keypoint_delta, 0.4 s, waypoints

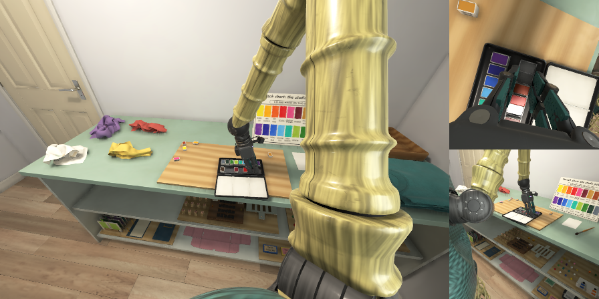R 131 525 586, 34 94 0, -6 2 -100, 29. Base. Head -40 36. Camera 573, 0 59 81, 100 0 0

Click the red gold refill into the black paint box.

R499502502504499512502499482 B500500500
